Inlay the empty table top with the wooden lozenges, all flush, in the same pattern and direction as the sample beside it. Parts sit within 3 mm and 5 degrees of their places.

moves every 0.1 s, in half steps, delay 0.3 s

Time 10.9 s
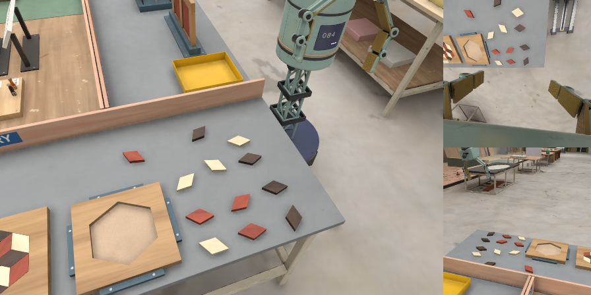C549 R572603405486594470598518511176e602439512

B556500500
B561500500
B562501500
B561501500
B557501500
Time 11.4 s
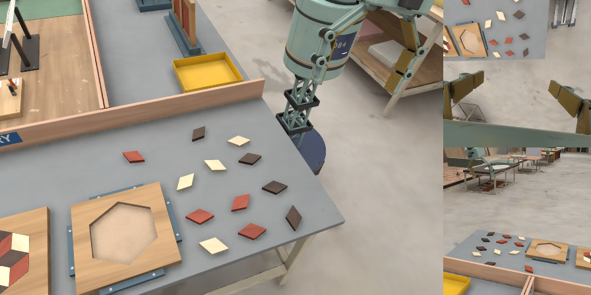C549 R579603383486594469598518511176e609439493

B550501499
B541500500
B530500500
B518500500
hold
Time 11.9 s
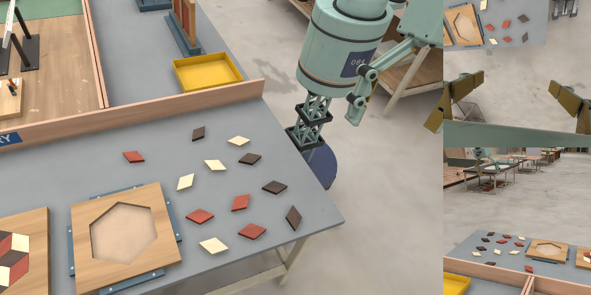C549 R590603355486594470598519511176e620439464

hold
hold
hold
hold
hold
